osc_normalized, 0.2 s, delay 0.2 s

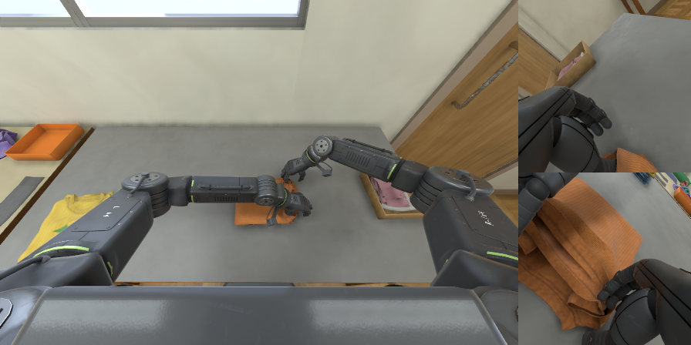R 506 -140 818, 0 -10 -100, -2 99 -10, 36, tips 12 15 105, 18 64 106, 4 64 105, -10 64 102, -24 65 92. L 362 -138 819, 1 -13 -99, -7 99 -13, 36, tips 12 -15 104, 18 -64 105, 4 -64 105, -10 -64 102, -24 -66 92. Base. Head 0 54. Camera 127 -1 1407, 58 0 -82, 0 -100 0

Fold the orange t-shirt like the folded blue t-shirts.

[0.001, -0.032, 0.029, 0.009, 0.000, 0.007, 0.06, -0.001, -0.008, 0.000, 0.000, 0.006, 0.000, 0.000, 0.006, 0.000, 0.000, 0.007, 0.000, 0.003, 0.006, 0.000, 0.001, -0.026, 0.029, 0.004, 0.005, 0.034, 0.04, -0.001, 0.012, 0.000, 0.000, -0.006, 0.000, 0.000, -0.006, 0.000, 0.000, -0.012, 0.000, 0.004, -0.012, 0.000, 0.000, 0.000, 0.000, 0.000, 0.000]
